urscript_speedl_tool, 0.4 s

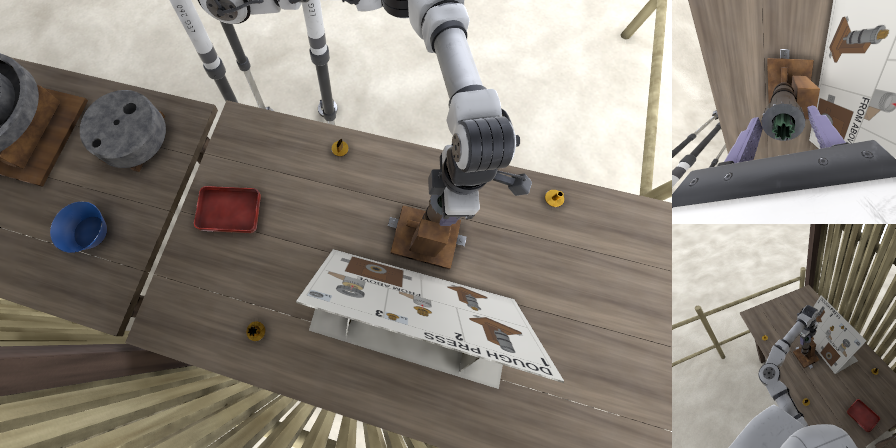R 162 689 242, -1 100 0, -2 0 -100, 65. Base. Camera 901, -6 96 28, 100 6 0

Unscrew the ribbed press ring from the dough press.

speedl(in_tool([0.001, -0.001, 0.000, 0.00, 0.00, 0.03]), a=5)
rq_move(198)
set_base([0.000, 0.000, 0.000])
